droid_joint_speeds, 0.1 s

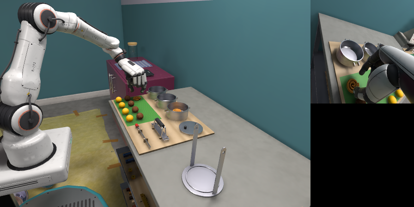R joints -47 22 95 -65 79 82, 563 331 71, 2 -1 -100, 78 -63 2, 22, tips 21 36 177, 25 97 178, 7 62 106, -14 57 94, -30 55 85. Torso joints 374. Base. Camera 348 -704 508, 27 85 -45, 95 -30 0

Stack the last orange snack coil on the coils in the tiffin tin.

[0.01, 0.07, 0.04, 0.00, -0.10, 0.11, 0.84, 0.000, 0.000, 0.000, 0.000, 0.000, 0.000, 0.000, 0.000, 0.000, 0.000, 0.000, 0.000, 0.000, 0.000, 0.000, 0.000, 0.000, 0.000, 0.00]
